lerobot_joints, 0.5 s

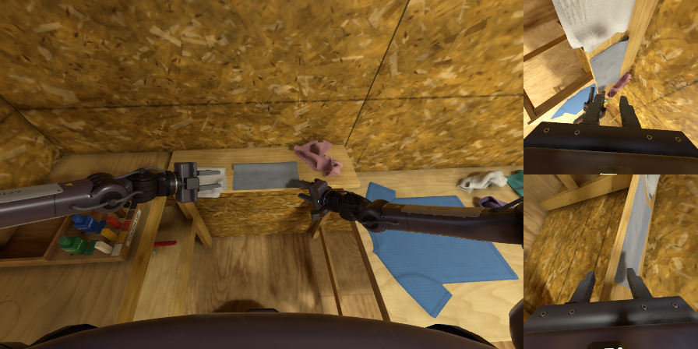R joints 68 52 -120 92 18 -2 -16, 565 -142 996, 64 59 -50, 36 34 87, 54. L joints 94 68 -130 111 2 10 -162, 520 144 1118, 47 -73 -49, 72 0 69, 30. Torso joints 931. Base. Head 0 52. Camera 132 0 1635, 62 0 -79, 0 -100 0
{"right_j1.pos": 67.7, "right_j2.pos": 52.4, "right_j3.pos": -120.3, "right_j4.pos": 91.8, "right_j5.pos": 18.0, "right_j6.pos": -2.3, "right_j7.pos": -16.1, "right_grip.pos": 49, "left_j1.pos": 93.5, "left_j2.pos": 68.0, "left_j3.pos": -129.6, "left_j4.pos": 110.7, "left_j5.pos": 2.4, "left_j6.pos": 10.1, "left_j7.pos": -161.6, "left_grip.pos": 27, "t1.pos": 930.6, "forward.pos": 0.0, "left.pos": 0.0, "turn_left.pos": 0.0, "pan.pos": 0.0, "tilt.pos": 51.6}

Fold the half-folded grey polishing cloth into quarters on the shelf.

{"right_j1.pos": 66.3, "right_j2.pos": 49.0, "right_j3.pos": -119.2, "right_j4.pos": 88.1, "right_j5.pos": 18.0, "right_j6.pos": -2.4, "right_j7.pos": -15.2, "right_grip.pos": 49, "left_j1.pos": 93.5, "left_j2.pos": 68.0, "left_j3.pos": -129.6, "left_j4.pos": 110.8, "left_j5.pos": 2.4, "left_j6.pos": 10.1, "left_j7.pos": -161.6, "left_grip.pos": 27, "t1.pos": 930.6, "forward.pos": -0.2, "left.pos": -0.2, "turn_left.pos": 0.0, "pan.pos": -0.1, "tilt.pos": 51.6}
